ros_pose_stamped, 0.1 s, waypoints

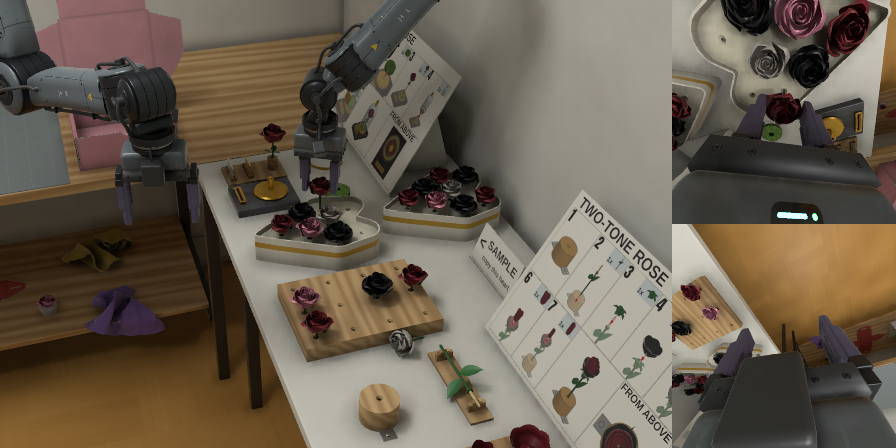R 388 55 261, 0 0 -100, 0 -100 0, 94. L 74 322 109, 0 0 -100, -26 -97 0, 47. Base. Camera 1568 247 1048, -82 6 -57, 7 100 1
right_pose: {position: {x: 0.3882, y: 0.0547, z: 0.2608}, orientation: {x: 1.000, y: 0.000, z: 0.000, w: 0.000}}
right_gripper: {position: 0.0940}
left_pose: {position: {x: 0.0738, y: 0.3224, z: 0.1095}, orientation: {x: 0.991, y: -0.131, z: -0.002, w: 0.002}}
left_gripper: {position: 0.0472}
base: {forward: 0.0000, left: 0.0000, turn_left: 0.000}

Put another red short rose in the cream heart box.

right_pose: {position: {x: 0.3880, y: 0.0546, z: 0.2615}, orientation: {x: 1.000, y: 0.000, z: 0.000, w: 0.000}}
left_pose: {position: {x: 0.0744, y: 0.3220, z: 0.0821}, orientation: {x: 0.991, y: -0.131, z: -0.001, w: 0.002}}
left_gripper: {position: 0.0340}
base: {forward: 0.0001, left: 0.0001, turn_left: 0.000}
